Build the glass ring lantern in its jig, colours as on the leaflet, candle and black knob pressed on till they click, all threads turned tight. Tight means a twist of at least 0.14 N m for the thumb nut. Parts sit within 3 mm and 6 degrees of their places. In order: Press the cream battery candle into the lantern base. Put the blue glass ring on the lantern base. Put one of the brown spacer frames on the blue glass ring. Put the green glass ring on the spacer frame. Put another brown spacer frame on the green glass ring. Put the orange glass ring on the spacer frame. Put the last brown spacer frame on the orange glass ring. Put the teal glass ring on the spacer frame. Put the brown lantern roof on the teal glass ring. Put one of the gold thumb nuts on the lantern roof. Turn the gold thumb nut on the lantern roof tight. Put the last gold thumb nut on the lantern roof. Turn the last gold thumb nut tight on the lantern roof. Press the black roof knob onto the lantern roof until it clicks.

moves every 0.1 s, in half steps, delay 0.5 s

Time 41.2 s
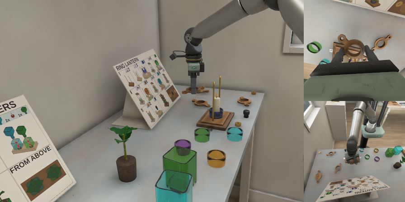C520 R541589525500600501507499600064e601494464

R549462462500472498500
R543486467498480498500
R527510481498488500500
R510526494
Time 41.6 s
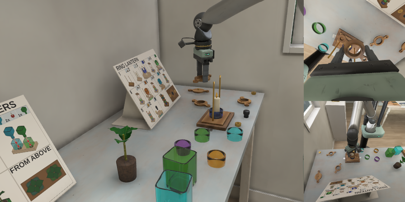C520 R551575518499600501480499598064e611484455

R502524500500498500500
R500512502
hold
R500502500
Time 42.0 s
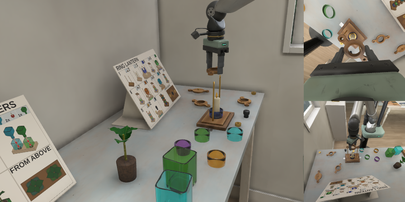C520 R561569510500600500462500593064e617478447

hold
hold
hold
R500510500
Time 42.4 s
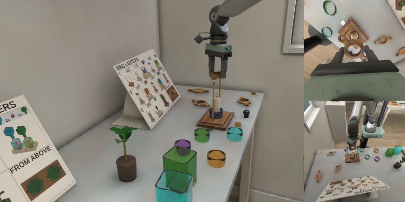C520 R561573510500600500460499592064e617478448

R498520498
R498530500498498498500
R500538500
R500556500500500500500
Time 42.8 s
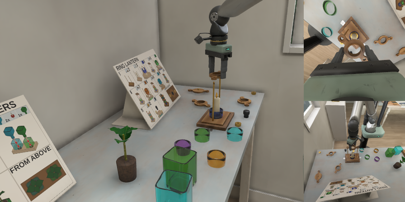C520 R561573510500600500461499592064e617478448

R500572500e499524532
R500582500
R500582500
R500576498
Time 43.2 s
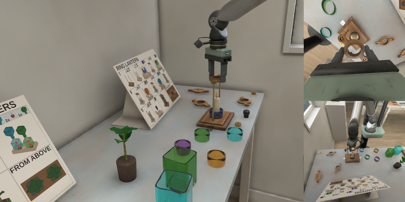C520 R561579510501600499460501592064e616481451

R500570500
R500550500
R500532500
R500520500
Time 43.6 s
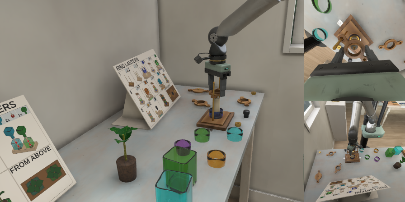C520 R561596510500600499460501592064e615487458

R500516500
R500508500
hold
hold
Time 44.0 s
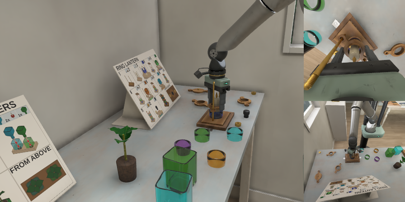C520 R561608510500600500460500592064e613491463

R500502500500500500514
R500500500
hold
hold
hold
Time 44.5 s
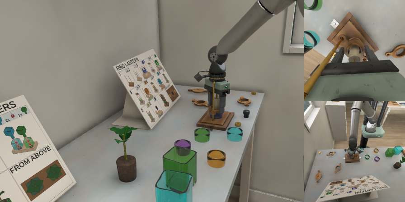C520 R561610510500600500460500592064e612492464

hold
R500472500
R498442498
R492418486
R485412471
R468432445e500460452
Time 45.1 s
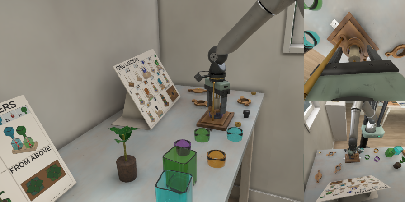C520 R561610510500600500460500592078e612492464

R455462424
R449496414
R447520410
R449538412
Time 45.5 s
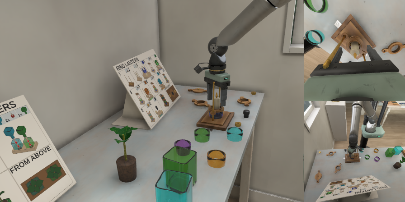C520 R560596508500600500460500592078e614484455

R451546416
R458560429
R466570443
R481564467
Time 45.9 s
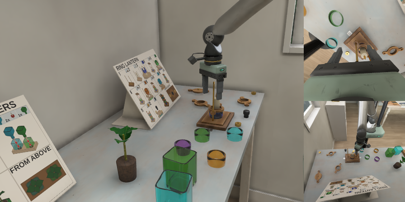C520 R550590491500600500460500592078e609479447

R494548488
R500528498
R500512500
R500504502
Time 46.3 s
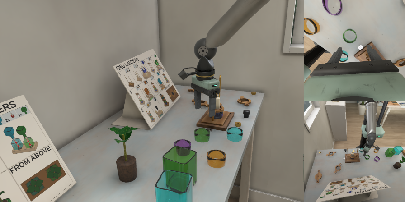C520 R541602474500600500460500592078e599481448

hold
hold
hold
R500520500
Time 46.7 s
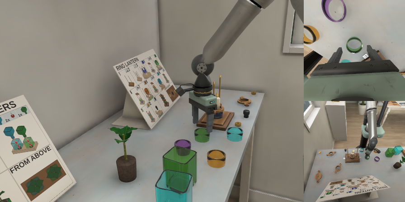C520 R539611471500600500460500592078e595484451

R500538500
R500536500
R500522500e496514514
R500512500e500508510
